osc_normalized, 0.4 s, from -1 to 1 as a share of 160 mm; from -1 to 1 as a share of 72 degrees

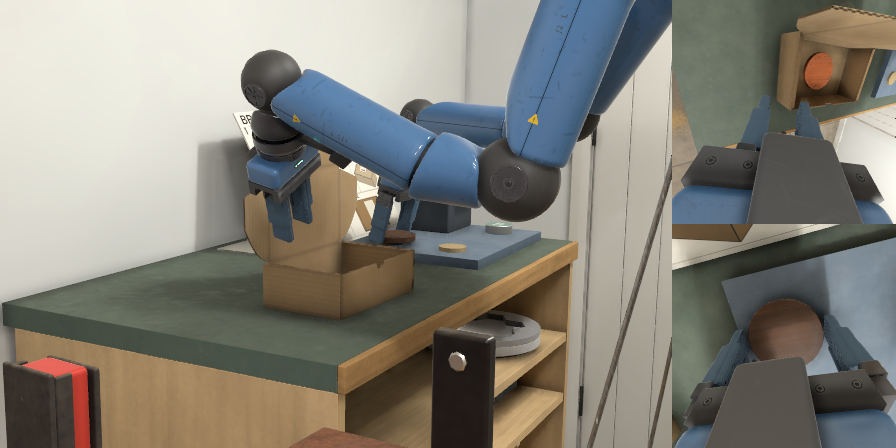R 640 -364 41, 26 -1 -97, -4 -100 0, 94. L 519 177 148, 17 -47 -87, -13 -88 46, 34. Base. Camera -188 1291 371, 49 -86 -17, -87 -50 1

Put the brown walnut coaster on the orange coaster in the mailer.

[-0.007, 0.002, -0.001, 0.000, 0.000, 0.000, -0.73, 0.000, 0.000, 0.000, 0.000, 0.000, 0.000, 0.28, 0.000, 0.000, 0.000]
